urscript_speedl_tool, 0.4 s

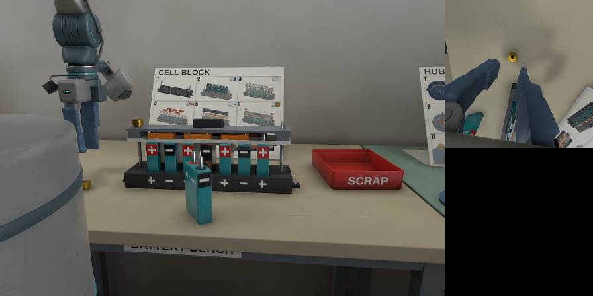R -304 178 744, -1 100 1, 20 -1 98, 37. Base. Camera 1079, 0 25 97, 100 1 0

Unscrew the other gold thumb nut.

speedl(in_tool([-0.153, 0.082, -0.183, -0.01, -0.01, 1.56]), a=5)
rq_move(151)
set_base([0.000, 0.000, 0.000])
